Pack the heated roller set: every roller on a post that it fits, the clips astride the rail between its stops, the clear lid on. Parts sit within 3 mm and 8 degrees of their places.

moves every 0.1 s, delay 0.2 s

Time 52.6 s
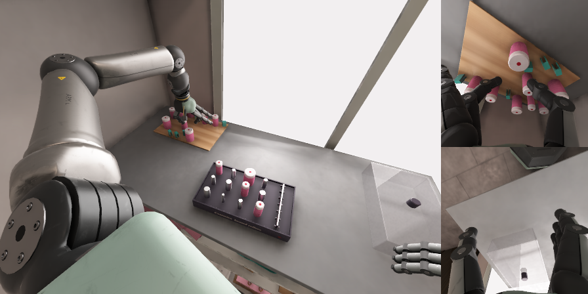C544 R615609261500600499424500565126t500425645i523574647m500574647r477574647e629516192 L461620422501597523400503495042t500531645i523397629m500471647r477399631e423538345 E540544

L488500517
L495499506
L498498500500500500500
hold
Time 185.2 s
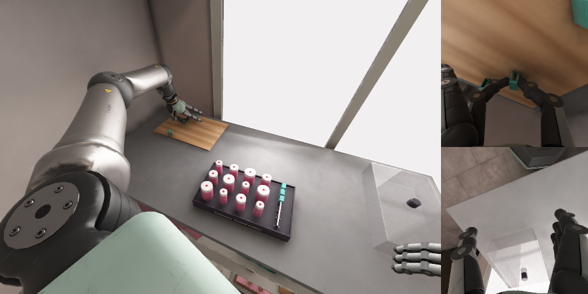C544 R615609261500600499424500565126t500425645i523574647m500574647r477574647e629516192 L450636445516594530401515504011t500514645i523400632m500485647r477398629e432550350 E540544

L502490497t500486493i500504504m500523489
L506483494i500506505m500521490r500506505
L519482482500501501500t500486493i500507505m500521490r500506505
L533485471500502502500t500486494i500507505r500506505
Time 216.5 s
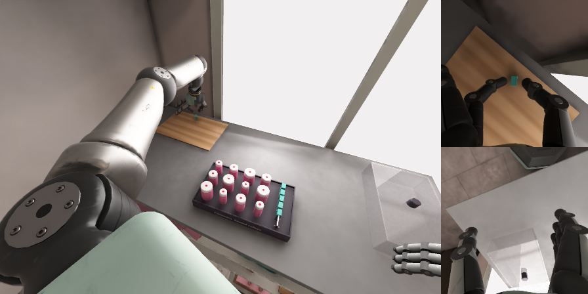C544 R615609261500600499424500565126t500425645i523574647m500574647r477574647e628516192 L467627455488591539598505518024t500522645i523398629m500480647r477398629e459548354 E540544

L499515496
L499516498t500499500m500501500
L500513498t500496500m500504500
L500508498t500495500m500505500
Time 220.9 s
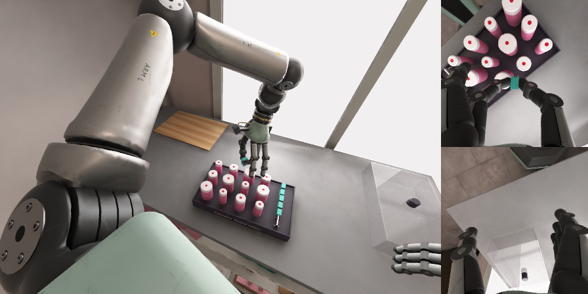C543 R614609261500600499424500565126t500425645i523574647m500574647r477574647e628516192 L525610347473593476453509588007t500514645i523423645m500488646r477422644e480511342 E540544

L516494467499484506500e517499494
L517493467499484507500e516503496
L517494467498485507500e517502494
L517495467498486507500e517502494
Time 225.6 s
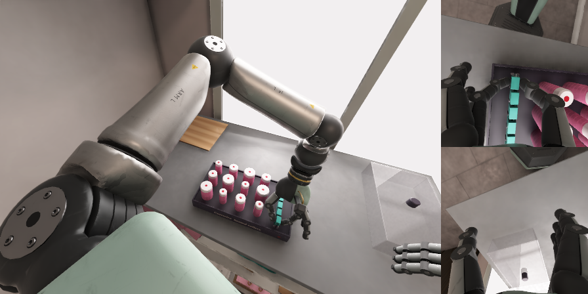C543 R614609261500600499424500565126t500425645i523574647m500574647r477574647e628516192 L546630306478592467406489534014t500517645i523422645m500485647r477421644e496530344 E540544

Li500487492r500487491
L498492500i500489492r500490492
L498484502i500493494
L497474511501500499500i500494495r500495496
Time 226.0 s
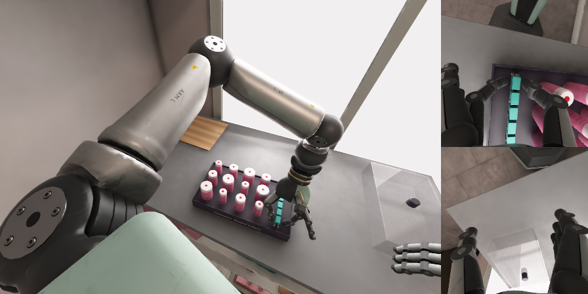C543 R614609261500600500424500565126t500425645i523574647m500574647r477574647e628516192 L546630306478592467406489534022t500521645i523406636m500481647r477405635e496530344 E540544

L494467523503500498500t500501500m500498500
L492466534504500497500t500504500m500495500
L491469539505499497500t500508500m500492500
L491470541506499497500t500511500m500489500
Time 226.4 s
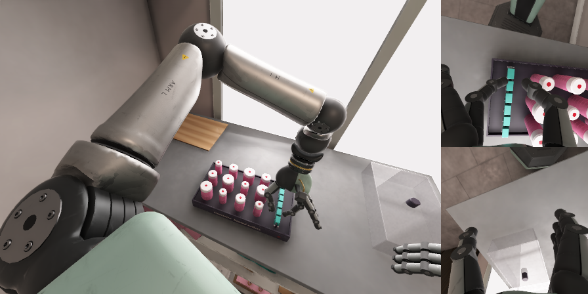C543 R614609261500600500424500565126t500425645i523574647m500574647r477574647e628516192 L544618313480593470406491533023t500521645i523398630m500480647r477397629e488521344 E540544

L491470542506500497500t500512500m500488500e484476493
L491470542506500497500t500513500m500488500e486470488
L491470542507500496500m500491500e487471487
L491470541507500496500
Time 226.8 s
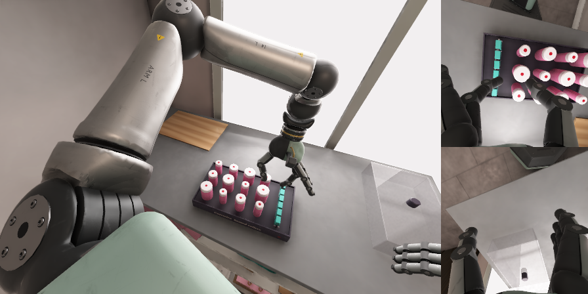C543 R614609261500600499424500565126t500425645i523574647m500574647r477574647e628516192 L542606329484596476405493532042t500530645i523398629m500471647r477397629e481514342 E540544

L491470542507499496500
L491471542506499496500
L491470543507500496500
L491470542507500497500
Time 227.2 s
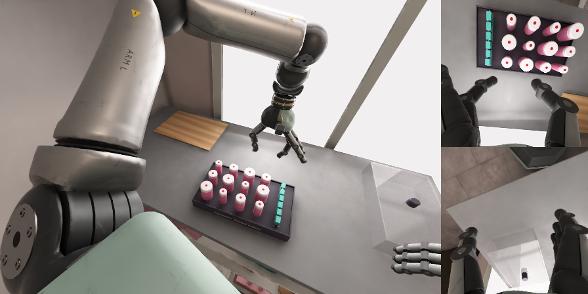C543 R614609261500600500424500565126t500425645i523574647m500574647r477574647e628516192 L538592350491599486405496530059t500539645i523398629m500462647r477397629e473502338 E540544

L491469541506500497500e502488490
L491470540506500497500e505489490
L492472540506500497500e508492492
L493477533504500498500
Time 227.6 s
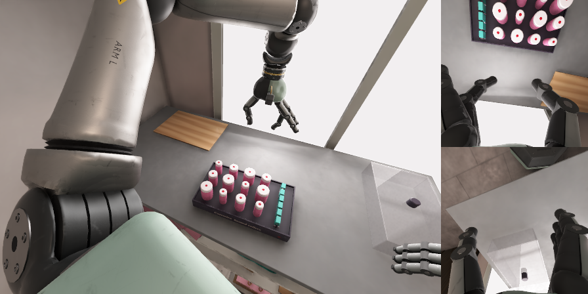C543 R614609261500600499424500565126t500425645i523574647m500574647r477574647e628516192 L534579368497600494405499530059t500539645i523398629m500462647r477397629e472497334 E540544

L495483523503500499500
L497491512502500499500
hold
hold
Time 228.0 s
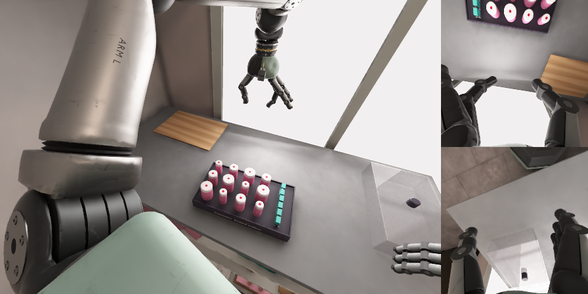C543 R615609261500600499424500565126t500425645i523574647m500574647r477574647e628516192 L532571381500600499405500530059t500539645i523398629m500462647r477397629e474496332 E540544

hold
hold
hold
hold
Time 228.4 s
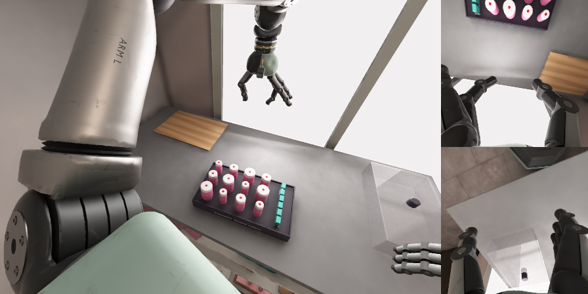C543 R614609261500600499424500565126t500425645i523574647m500574647r477574647e628516192 L532570382500600500405500530059t500539645i523398629m500462647r477397629e474496332 E540544

L499500498
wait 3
Rr500502499
Rr500509496
Rr500514493
Rr500523487
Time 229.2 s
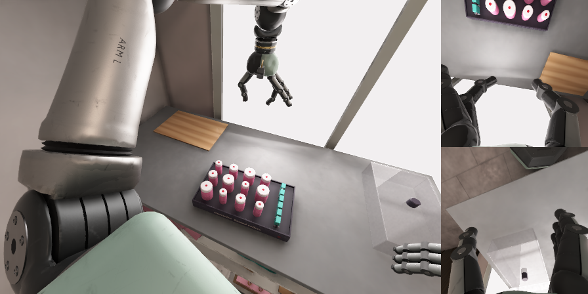C543 R614609261500600499424500565126t500425645i523574647m500574647r477576646e628516192 L532570381500600500405500530059t500539645i523398629m500462647r477397629e474496332 E540544

Rr500516490
Rr500513491
Rr500509493
hold
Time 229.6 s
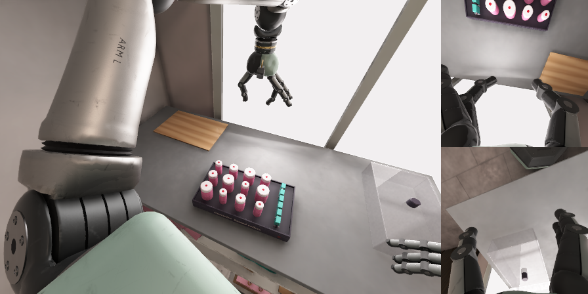C543 R614609261500600499424500565126t500425645i523574647m500574647r477595635e628516192 L532570381500600500405500530059t500539645i523398629m500462647r477397629e474496332 E540544

hold
R505500507t500503500i500497500m500497500
R512501517500501500500t500507500i500494500m500494500
R520502528502506499500t500510500i500491500m500491500
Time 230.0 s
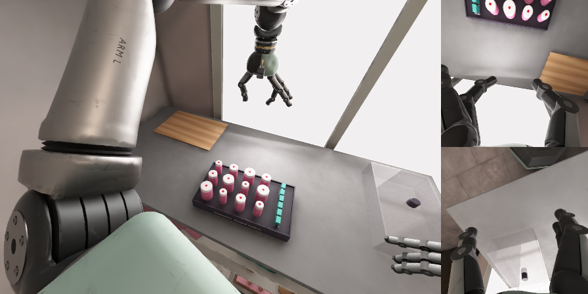C543 R615609261500600499424500565126t500424645i523574647m500574647r477602630e628516192 L532570381500600500405500530059t500539645i523398629m500462647r477397629e474496332 E540544

R525503535503511498500t500511500i500490500m500490500
R527503537504515498500t500510500i500489500m500489500e497501528
R526503535505516497500t500508500i500489500m500489500
R525503534505517496500t500506500i500489500m500489500
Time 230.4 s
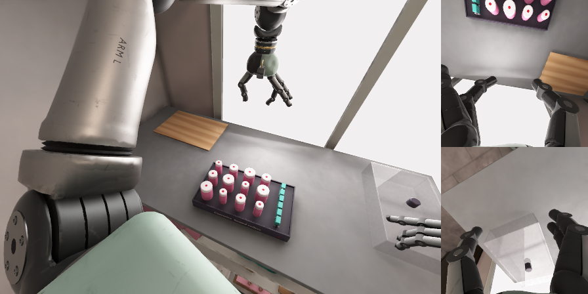C544 R626611276501600503435499576107t500437645i523561647m500561647r477601630e627517203 L532570381500600500405500530059t500539645i523398629m500462647r477397629e474496332 E540544

R524503533504517497500t500505499i500489499m500489499
R523503532504516497500t500506499i500489499m500489499
R523503533504516496500t500507500i500489500m500489500
R524502533504516495500t500508499i500489500m500489500
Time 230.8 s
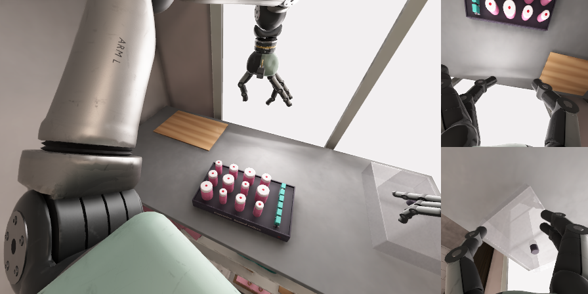C543 R637612291507599507456497589088t500443645i523548646m500548646r477601630e626520215 L532570381500600500405500530059t500539645i523398629m500462647r477397629e474496332 E540544

R524502534504517495500t500509500i500488501m500488501e489509536
R525503535503516496500t500510500i500488500m500488500e485510540
R525504535503515496500t500510500i500488500m500488500
R521503529502511496500t500510500i500489500m500489500
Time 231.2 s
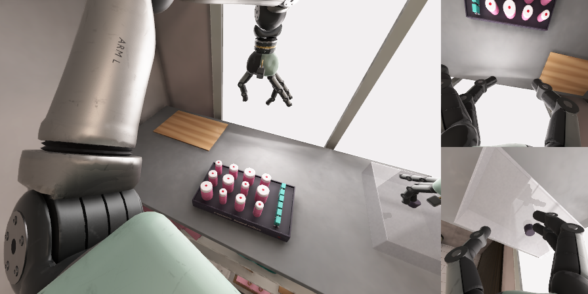C544 R649614306515598509479494598066t500452645i523535647m500535647r477601630e622523230 L532570381500600500405500530059t500539645i523398629m500462647r477397629e474496332 E540544

R515502520501506497500t500509500i500495500m500495500
R507499509t500510500i500496500m500496500
Rt500511500i500498500m500498500
R500499498t500512500
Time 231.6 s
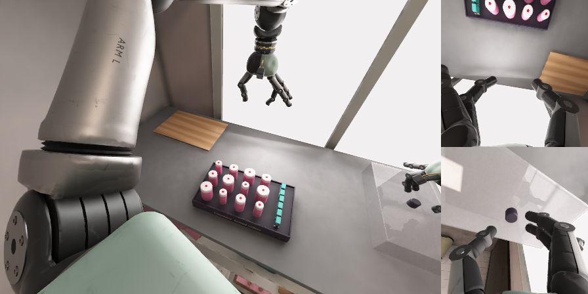C544 R656615315520598508489494599049t500460645i523527647m500527647r477601630e617528240 L532570381500600500405500530059t500539645i523398629m500462647r477397629e474495331 E540544

Rt500505499i500494499m500494499r500500499 L500499498
R499500499500501500500t500501500i500499500m500499500r500501499
R499502498t500502500
R499506496t500503500i500499500m500499500
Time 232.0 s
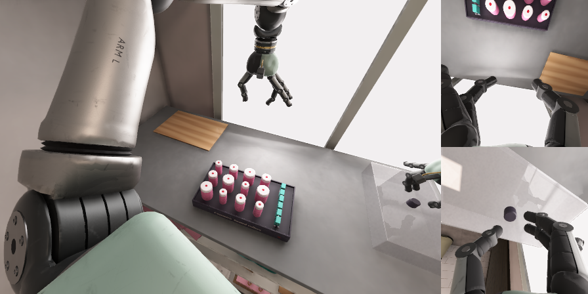C544 R656615316520598509490493599035t500470645i523522646m500522646r477600632e616528241 L532570381500600500405500530059t500539645i523398629m500462647r477397629e474496332 E540544

R500511495t500510497i500494498m500494498r500500499
R500514496t500502500i500501500m500501500r500502498
R499513498t500503500i500500501m500500501
R499509499t500502501i500498501m500498501
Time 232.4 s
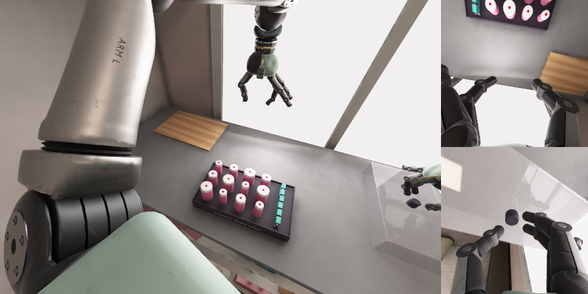C544 R656619315520598509490493599027t500475644i523520646m500520646r477598633e618530240 L532570381500600500405500530059t500539645i523398629m500462647r477397629e474496332 E540544

R499504499t500503501
R499501499t500504501i500494500m500494500
Rt500504500i500495500m500495500
Rt500505500i500495500m500495500
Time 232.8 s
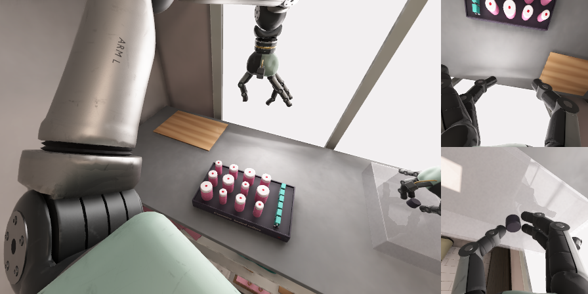C544 R656622315520598508490493599024t500477645i523519647m500519647r477599632e618532240 L532570381500600500405500530059t500539645i523398629m500462647r477397629e474496332 E540544

Rt500506500i500495500m500494500
Rt500501500i500495500m500499500
Ri500495500
Rt500500499i500495500m500500499
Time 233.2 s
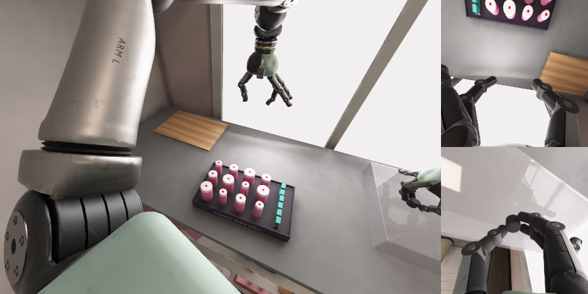C544 R656622315520598509490493599019t500479646i523514647m500516648r477599632e618532240 L532570381500600500405500530059t500539645i523398629m500462647r477397629e474496332 E540544

Rt500504498i500498499m500496498
Rt500513495i500492496m500489496r500501499
Rt500520492i500488494m500484494r500497502
R499497499r500494505
R499490499i500488495r500494505
R499480499500499500500t500520492i500486494m500483494r500496503
